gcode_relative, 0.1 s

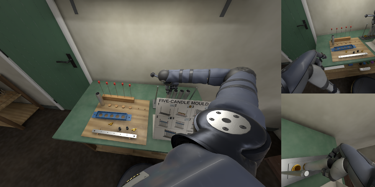R 402 -521 169, -20 -5 -98, 22 -98 0, 16, tips 16 25 124, 15 68 125, 7 45 63, -10 43 56, -22 42 51. L 401 341 332, -25 -43 -87, -87 50 0, 72, tips 15 12 123, 16 -105 124, 6 -43 74, -10 -40 66, -22 -39 60. Base. Head -35 47. Camera 115 -45 691, 56 -39 -73, -57 -82 0

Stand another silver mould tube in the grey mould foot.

T1 G91 G1 X0.0 Y0.0 Z0.0 A0.0 B0.0 C0.0 S16.9
T1 M100 (thumb) -0.1 -3.6 0.5
T1 M100 (index) 0.0 3.8 0.4
T2 G91 G1 X0.0 Y0.0 Z0.0 A0.0 B0.0 C0.0 S71.5
